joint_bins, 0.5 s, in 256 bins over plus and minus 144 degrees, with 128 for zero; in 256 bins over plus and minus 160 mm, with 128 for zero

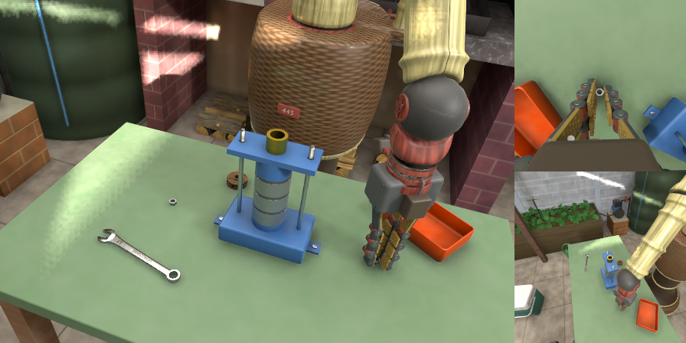R joints -31 34 35 75 0 36 -10, 570 319 21, -1 -1 -100, 64 -77 0, 12. Torso joints 258. Camera 1091 317 547, -72 -31 -62, -44 89 6

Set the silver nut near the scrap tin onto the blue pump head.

129 121 126 132 128 133 134 17 128
